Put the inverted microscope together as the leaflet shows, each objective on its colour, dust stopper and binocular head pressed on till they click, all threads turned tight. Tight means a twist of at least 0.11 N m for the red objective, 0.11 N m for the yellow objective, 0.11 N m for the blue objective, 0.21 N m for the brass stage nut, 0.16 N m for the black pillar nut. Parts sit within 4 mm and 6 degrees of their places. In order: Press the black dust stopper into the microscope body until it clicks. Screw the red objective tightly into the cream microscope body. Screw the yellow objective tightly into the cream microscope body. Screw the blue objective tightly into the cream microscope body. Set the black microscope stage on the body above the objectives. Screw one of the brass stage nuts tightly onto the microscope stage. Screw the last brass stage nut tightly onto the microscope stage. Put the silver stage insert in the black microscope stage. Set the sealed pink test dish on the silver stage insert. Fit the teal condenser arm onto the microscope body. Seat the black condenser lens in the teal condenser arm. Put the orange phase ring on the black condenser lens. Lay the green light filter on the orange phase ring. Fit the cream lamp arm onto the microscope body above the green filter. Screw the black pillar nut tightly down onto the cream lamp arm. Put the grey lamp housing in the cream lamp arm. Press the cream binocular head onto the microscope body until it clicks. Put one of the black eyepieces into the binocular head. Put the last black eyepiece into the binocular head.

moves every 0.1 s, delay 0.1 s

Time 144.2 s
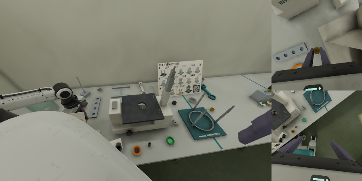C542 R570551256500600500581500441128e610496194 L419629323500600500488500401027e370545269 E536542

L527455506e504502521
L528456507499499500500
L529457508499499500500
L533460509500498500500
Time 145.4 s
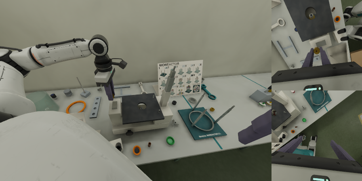C542 R570551256500600500581500441128e610496194 L468590335499600500494500400027e396531316 E536542

L551501513
L551501514501499499500
L551500514501499499500
L552499513501499499500
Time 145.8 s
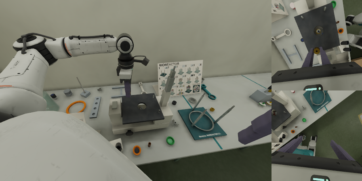C542 R570551256500600500581500441128e610496194 L491590341500600500496500400027e417525329 E536542

L552500513e551493511
L551500514501499500500e551494507
L549500514501498499500e548495503
L543502512e542501501
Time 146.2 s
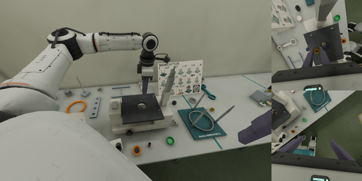C542 R570551256500600500581500441128e610496194 L514590347499600500498500400027e440523334 E536542

L533505510501499499500e533502499
L519510506e520503499
L508513504
L502509502
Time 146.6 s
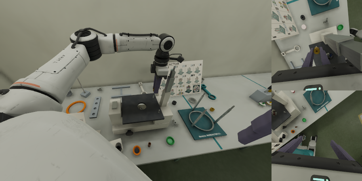C542 R570551256500600500581500441128e610496194 L529593350500600500500500400027e456524334 E536542

L500504501
hold
hold
hold
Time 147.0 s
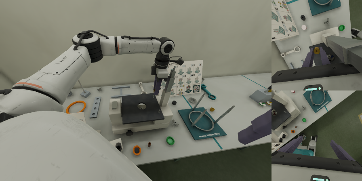C542 R570551256500600500581500441128e610496194 L530595351500600500500500400027e456525334 E536542

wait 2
L499500500
L498502500
L498504500
L498505500
L498504500
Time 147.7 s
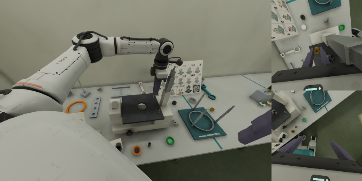C542 R570551256500600500581500441128e610496194 L529596351500600501500501400027e456525334 E536542

L498504500499500501500
L498505500
L498505500500500500500
L498504500
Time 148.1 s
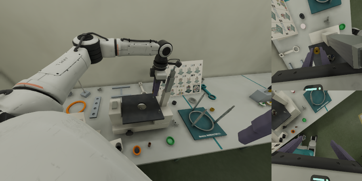C542 R570551256500600500581500441128e610496194 L528599351500600500500500400027e455526334 E536542

L498504500
L499505500
L500505500
L500504500
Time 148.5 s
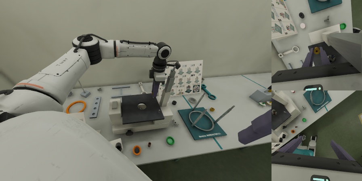C542 R570551256500600500581500441128e610496194 L528601351500600500500500400027e455527334 E536542

L500504500
L500505500
L500505500
L500505500
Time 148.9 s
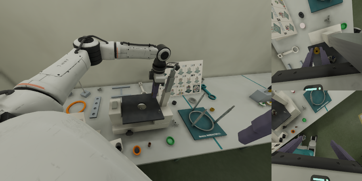C542 R570551256500600500581500441128e610496194 L528603351500600500500500400027e455528335 E536542

L500505500
L500505500
L500504500
L500503500
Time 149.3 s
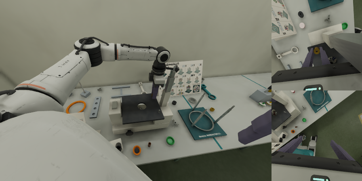C542 R570551256500600500581500441128e610497194 L528605351500600500500500400027e455529335 E536542

hold
hold
L499503500500519500500
L499503500500539500500
L499503500500545500500e500500500
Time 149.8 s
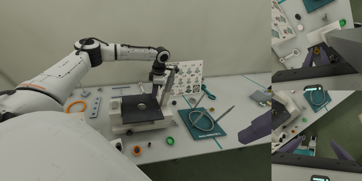C542 R570551256500600500581500441128e610497194 L528605351500600500480500402027e455530335 E536542

L500503500500546500500
L500503500500546501500
L500503500500546500500
L499503500500546500500e498500500
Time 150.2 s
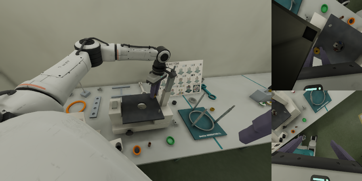C542 R570550256500600500581500441128e610496194 L528604351500600500422500438027e455530335 E536542

L499503500500546500500
L500503500500546500500
L500503500500543500510
L500503500500526500506
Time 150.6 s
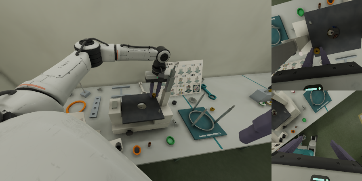C542 R570550256500600500581500441128e610496194 L528604351500600500400500502027e455530335 E536542

L500503500500505500500
L500503500500480500500e501497500
L500503500500459500500
L500500500500450500500
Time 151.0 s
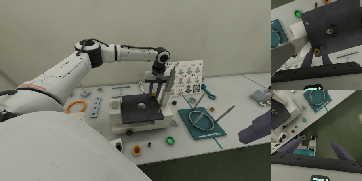C542 R570551256500600500581500441128e610496194 L528606351500600500401500484033e455531335 E536542

L500500500500448500500e502498500
L500500501500448500500
L500499500500449500500
L500500500500448500500e501498500
